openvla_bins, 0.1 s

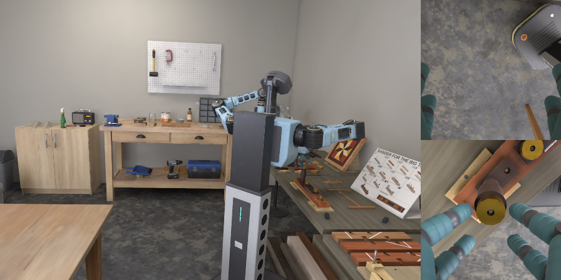R 564 159 1811, -4 98 21, -66 13 -74, 34, tips 18 -25 131, 19 25 131, -19 25 131, -19 -25 131. L 338 -98 1968, -4 98 21, 15 22 -96, 112, tips 18 66 131, 19 -66 131, -19 -66 131, -19 66 131. Base. Camera 660, 4 -98 -21

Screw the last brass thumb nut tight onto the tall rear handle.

128 128 128 128 128 128 77 128 128 128 128 128 128 128 128 128 128 128 128 128 128 128 128 128 128 254 128 128 128 128 128 128 128 128 128 128 128 128 128 128 128
